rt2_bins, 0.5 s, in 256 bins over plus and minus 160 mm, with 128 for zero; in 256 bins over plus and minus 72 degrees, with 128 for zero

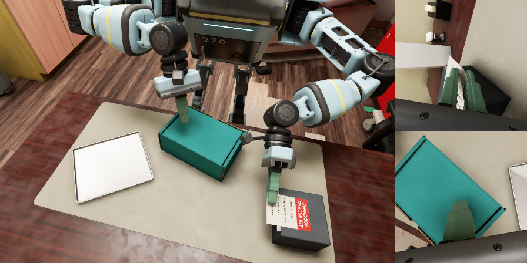R 569 -69 144, 36 25 -90, 57 -82 0, 0. L 727 185 85, 88 2 -48, -48 1 -88, 10. Base. Camera 983 32 626, -61 -9 -79, -19 98 3

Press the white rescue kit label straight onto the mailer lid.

0 128 128 128 128 128 128 255 128 128 128 128 128 128 243 128 128 128
